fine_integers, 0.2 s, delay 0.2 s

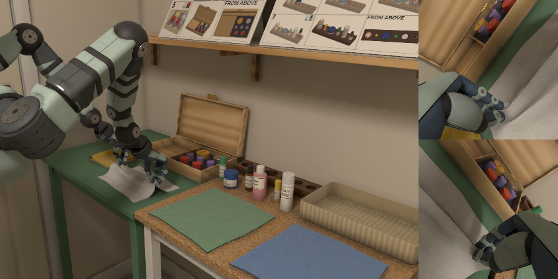R 488 -170 839, 0 0 -100, 97 -23 0, 0, tips 13 30 104, 17 41 105, 3 41 105, -11 38 102. L 543 22 837, 1 -1 -100, -96 29 -1, 0, tips 13 -29 105, 21 -39 104, 3 -40 105, -11 -38 102. Base. Camera -359 -899 1339, 81 50 -32, 53 -85 1
48811,-16971,83908,24668,19416,31,0,1254,2969,10445,1736,4112,10494,283,4090,10454,-1053,3807,10233,54309,2210,83733,-18665,25214,-206,0,1331,-2853,10469,2149,-3862,10442,344,-3977,10535,-1052,-3787,10239,0,0,0

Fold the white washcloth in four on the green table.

48973,-17009,83764,24655,19444,2,0,1427,4533,9887,1657,3209,10116,327,3904,10379,-1052,3874,10230,54495,2253,83649,-18658,25223,-167,57,1396,-4505,9955,1700,-3076,10078,343,-3381,10239,-1050,-3853,10236,12,12,0
